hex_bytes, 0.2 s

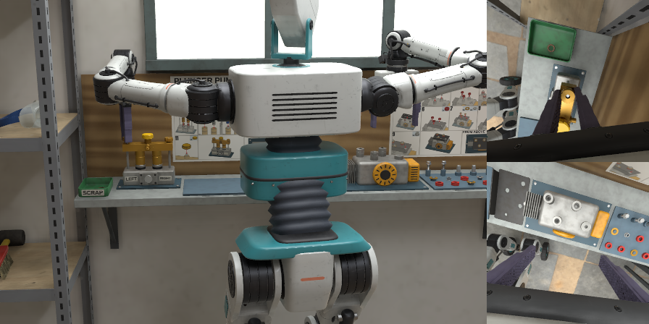R 476 410 2115, 0 100 0, 98 0 19, 128. L -388 469 2190, 0 100 0, -40 0 92, 27. Base. Camera 631, 0 25 97, 100 1 0

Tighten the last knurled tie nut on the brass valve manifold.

8008008008008008000008007FF8047FF805D29D45800800800
